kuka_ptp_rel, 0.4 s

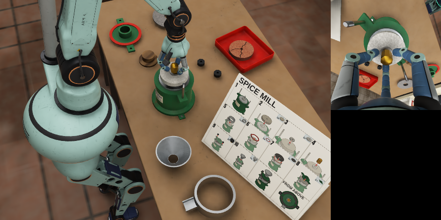R joints 0 1 136 0 35 -110, 298 -2 187, 0 0 -100, -33 95 0, 36, tips 0 -26 147, 23 13 146, -22 13 146. Torso joints 269. Base. Camera -63 -894 1275, 20 54 -82, 94 -34 0

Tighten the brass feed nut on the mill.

PTP_REL {A1 -0.05, A2 -0.13, A3 0.20, A4 -0.03, A5 0.01, A6 -45.74}
GRIP(36.5)
